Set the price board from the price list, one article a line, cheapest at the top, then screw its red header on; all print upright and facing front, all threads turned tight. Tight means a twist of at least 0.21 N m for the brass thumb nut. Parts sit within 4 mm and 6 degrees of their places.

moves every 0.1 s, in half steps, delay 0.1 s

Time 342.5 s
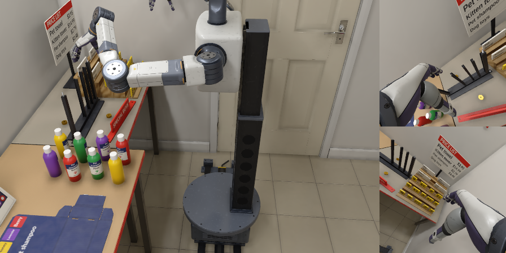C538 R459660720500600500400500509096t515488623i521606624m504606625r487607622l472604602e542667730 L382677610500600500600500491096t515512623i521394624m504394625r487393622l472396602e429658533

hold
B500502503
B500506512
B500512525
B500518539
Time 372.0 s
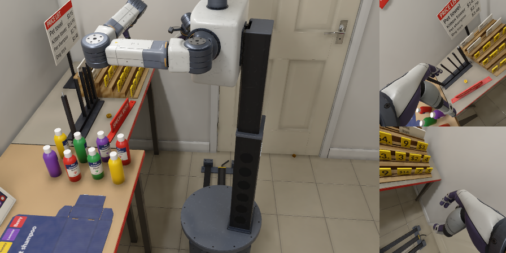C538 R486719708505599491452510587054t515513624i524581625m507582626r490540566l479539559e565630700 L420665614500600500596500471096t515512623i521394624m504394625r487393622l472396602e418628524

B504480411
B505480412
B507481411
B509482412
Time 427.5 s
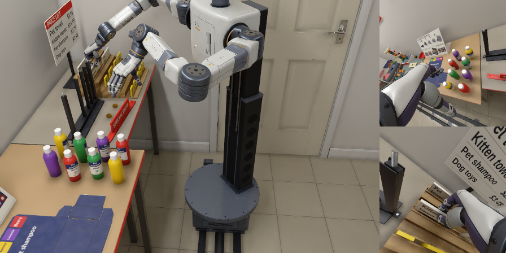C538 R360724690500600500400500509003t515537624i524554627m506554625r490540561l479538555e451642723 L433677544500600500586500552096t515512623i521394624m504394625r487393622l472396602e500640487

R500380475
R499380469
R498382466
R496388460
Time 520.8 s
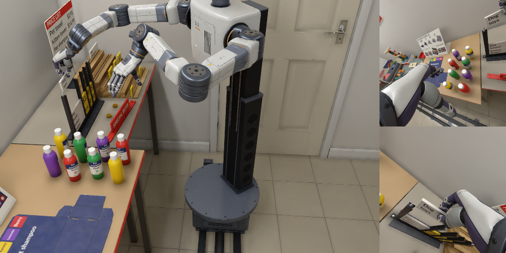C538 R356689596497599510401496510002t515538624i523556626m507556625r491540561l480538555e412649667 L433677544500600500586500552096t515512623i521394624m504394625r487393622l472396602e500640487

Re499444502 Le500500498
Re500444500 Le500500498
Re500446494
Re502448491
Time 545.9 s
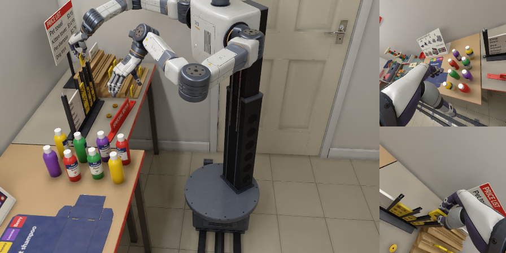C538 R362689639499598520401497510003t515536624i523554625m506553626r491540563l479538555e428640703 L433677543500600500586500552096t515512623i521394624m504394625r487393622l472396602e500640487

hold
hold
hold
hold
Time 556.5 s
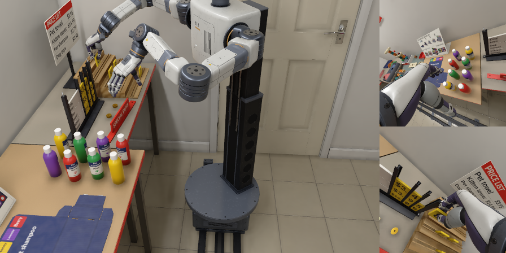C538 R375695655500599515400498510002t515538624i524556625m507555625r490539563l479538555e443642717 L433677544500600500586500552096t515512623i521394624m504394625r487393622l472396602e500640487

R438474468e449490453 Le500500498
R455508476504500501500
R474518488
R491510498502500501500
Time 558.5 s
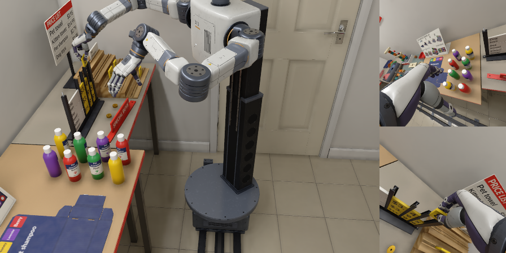C538 R362695649498599510400497508002t515538624i524556625m507555625r490539563l479538555e435642711 L433677544500600500586500552096t515512623i521394624m504394625r487393622l472396602e500640487

R501542504
R500556500
R500560500
R500540500
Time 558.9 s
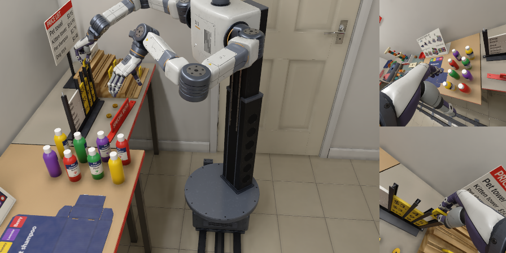C538 R362702650497600503400497508002t515538624i524556625m507555625r490539563l479538555e438643713 L433677544500600500586500552096t515512623i521394624m504394625r487393622l472396602e500640487

R502516500
hold
hold
Rt502518493i498492497m499491496l500499500
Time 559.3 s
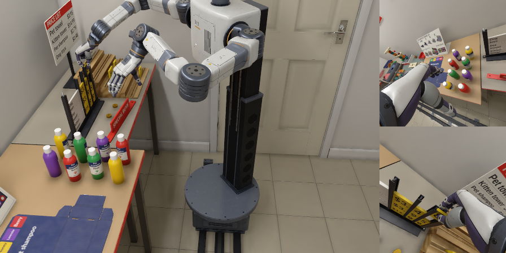C538 R362708650497600503400497508002t515538624i524556625m507555625r490539563l479538555e437644713 L433677544500600500586500552096t515512623i521394624m504394625r487393622l472396602e500640487

Rt500506498i499497499m500497499l500500499
Rt500499500i500501500m500501500l500501500
R500500500t500497500i500503500m500503500l500501500
Rt500495500i500505500m500505500
Rt500484500i501516500m500516499r500500501l500500502
Rt500486500i500513500m500514499r500500502l500501503
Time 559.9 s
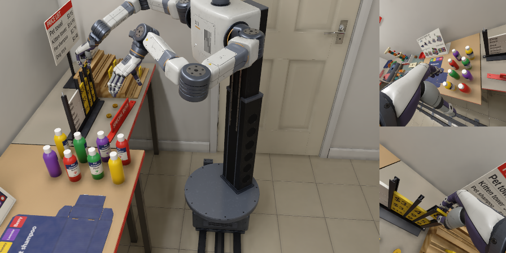C538 R362708650497600503400497508009t515535624i524559625m507559626r490540563l479539555e437644713 L433677544500600500586500552096t515512623i521394624m504394625r487393622l472396602e500640487

Rt500491500i500508500m499509500
Rl501500502
Rr500501501
R500494500m500499500l500500502
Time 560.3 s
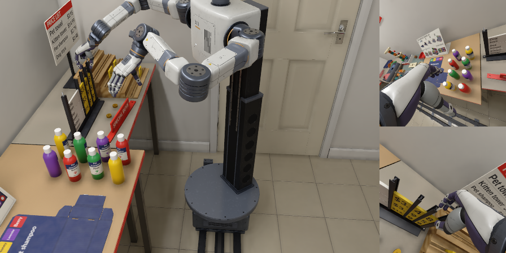C538 R362708650497600503400497508036t515522625i524572625m506573626r490540565l479539558e437644713 L433677544500600500586500552096t515512623i521394624m504394625r487393622l472396602e500640487

R500468500l500500501
R499440504
R497428528
R491438556
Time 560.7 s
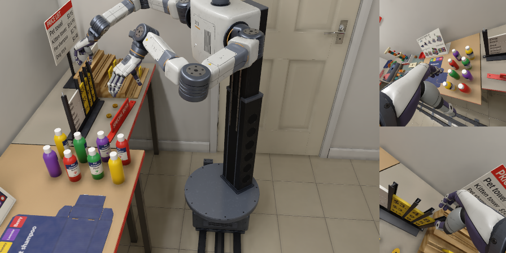C538 R362700651497600503400496508035t515522625i524572626m506572626r490540566l478539559e438643714 L433677544500600500586500552096t515512623i521394624m504394625r487393622l472396602e500640487

R487466588
R482492610498502499500
R483514620e552496536
R482524618e545500530
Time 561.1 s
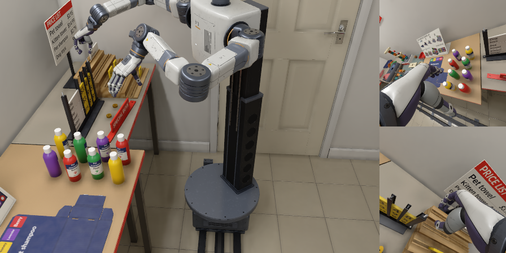C538 R359694668498600502400497509035t515522625i524572626m506572626r490540566l478539559e446640720 L433677544500600500586500552096t515512623i521394624m504394625r487393622l472396602e500640487

R482528616e539500525
R482528616500500498500e532496519
R482528616e524498515
R482528616e519498512
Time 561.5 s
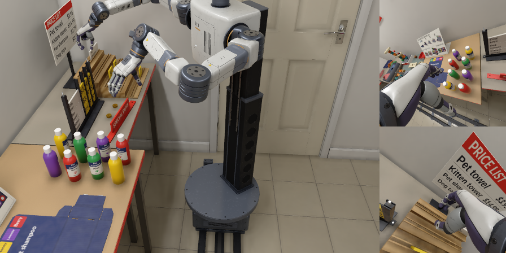C538 R356700691499600502400499509035t515522625i524572626m506572626r490540566l478539559e454640725 L433677544500600500586500552096t515512623i521394624m504394625r487393622l472396602e500640487

R482528618498502500500e513500509
R482528616e503500503
R482528616e493502498
R482528616500500500500e484504492
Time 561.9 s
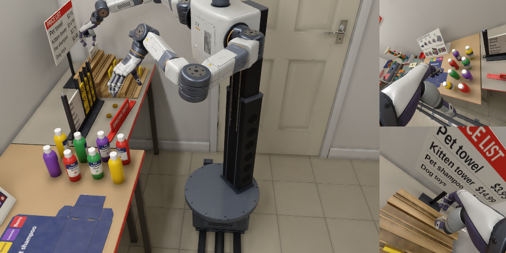C538 R352705714499600500400499509035t515522625i524572626m506572626r490540566l478539559e457640726 L433677544500600500586500552096t515512623i521394624m504394625r487393622l472396602e500640487

R482528616500500498500e474508486
R484530609
R488540585
R491546554
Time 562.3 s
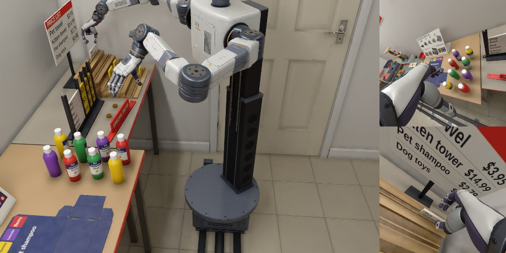C538 R349711737500600499400500509035t515522625i524572626m506572626r490540566l478539559e452641724 L433677544500600500586500552096t515512623i521394624m504394625r487393622l472396602e500640487

R496534524
hold
hold
R500500498500502500500
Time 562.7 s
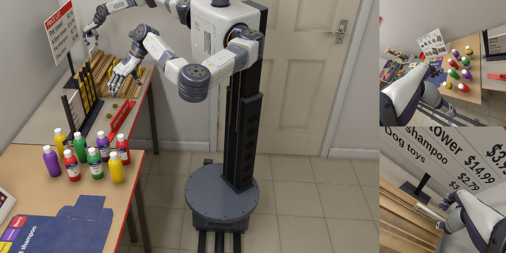C538 R348717741500600500400500509035t515522625i524572626m506572626r490540566l478539559e447643721 L433677544500600500586500552096t515512623i521394624m504394625r487393622l472396602e500640487

hold
hold
R500500500
R502506500t500506500i500495500m500494500
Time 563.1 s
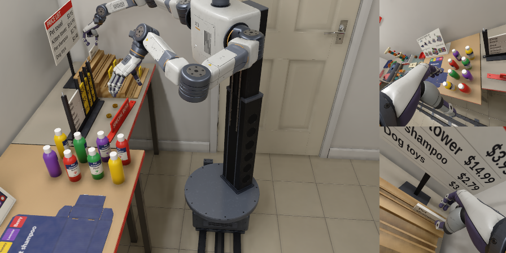C538 R348717741500600500401500510035t515522625i524572626m506572626r490540566l478539559e447643721 L433677544500600500586500552096t515512623i521394624m504394625r487393622l472396602e500640487

R502516500500498500500
R500528498t500506500i500494500m500494500
R498534499t500505500i500494500m500494500
R500532500t500505500i500494500m500494500
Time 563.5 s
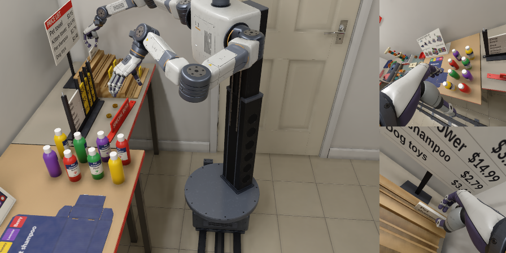C538 R348720741500600500400500509023t515528625i524566626m506565626r490540566l478539559e446643720 L433677544500600500586500552096t515512623i521394624m504394625r487393622l472396602e500640487

R500524500t500505500i500494500m500494500
R500514500t500505500i500494500m500494500
Rt500505500i500494500m500494500
Rt500505500i500494500m500494500
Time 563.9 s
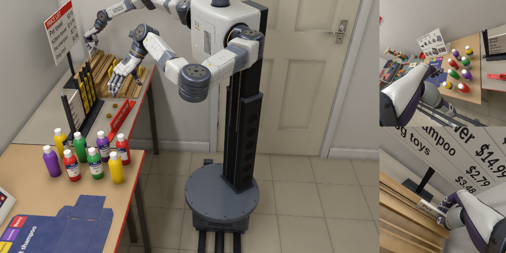C538 R348725741500600500400500509009t515534625i524558626m506557626r490540566l478539559e444645719 L433677544500600500586500552096t515512623i521394624m504394625r487393622l472396602e500640487

Rt500506500i500494500
Rt500506498i499497499m500497498
Rt501515495i498494497m500493496r500500498l501500498
Rt502523490i497490495m499490494r500500497
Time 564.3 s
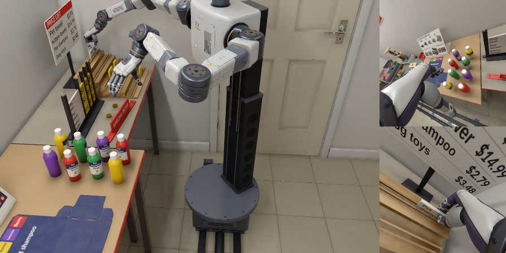C538 R348725741500600500400500509004t515535625i524555626m506555626r490540566l478539559e444645718 L433677544500600500586500552096t515512623i521394624m504394625r487393622l472396602e500640487

Rt503524490i497489495m499489494r500500497l501500497
Rt503522490r500500497
Rr500500497l501500498
Rr500500497l500501498
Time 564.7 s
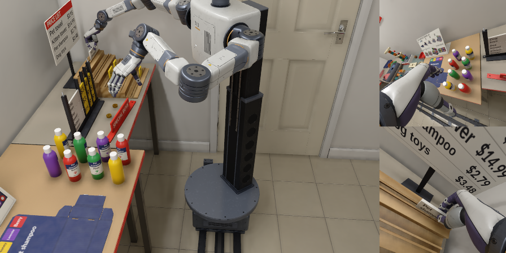C538 R348725741500600500400500509002t515537624i523555625m507555626r490540562l479539556e444645718 L433677544500600500586500552096t515512623i521394624m504394625r487393622l472396602e500640487

Rm499489494l501499499
hold
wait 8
R502470500
R502442493
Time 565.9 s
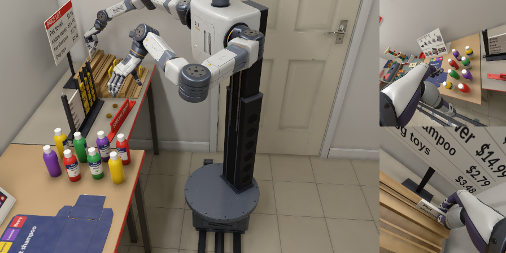C538 R348725741500600500400500509002t515537624i523555625m507554625r490540560l480538555e444645718 L433677544500600500586500552096t515512623i521394624m504394625r487393622l472396602e500640487

R504424466
R504426435502500500500
R504440408
R505460396502500501500
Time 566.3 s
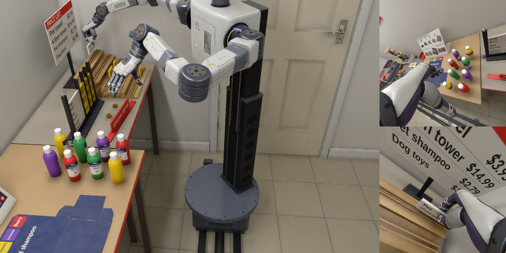C538 R349712735500600500400500509002t515537624i523555625m507554625r490540560l480538555e451641723 L433677544500600500586500552096t515512623i521394624m504394625r487393622l472396602e500640487

R504472386
R507474387502500500500
R506474385502500500500
R506474385
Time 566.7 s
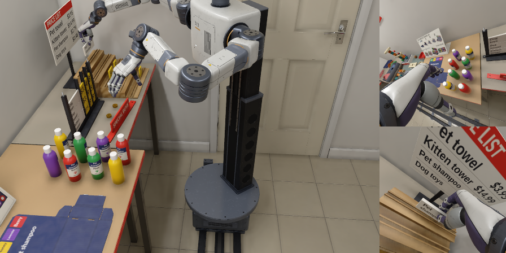C538 R350705714499600502400499509002t515537624i523555625m507554625r490540560l480538555e454640725 L433677544500600500586500552096t515512623i521394624m504394625r487393622l472396602e500640487

R507474387502500500500
R506472385
R506472385502500500500
R506472385
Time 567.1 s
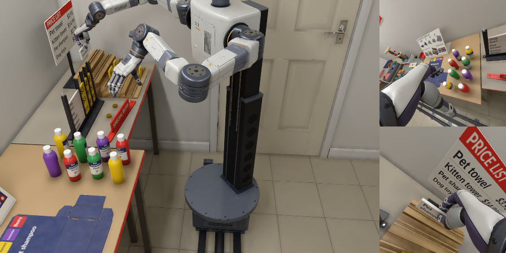C538 R351700691499600504400499510002t515537624i523555625m507554625r490540560l480538555e450640723 L433677544500600500586500552096t515512623i521394624m504394625r487393622l472396602e500640487

R506474385502500500500
R506474385
R505474387502500501500
R505474387
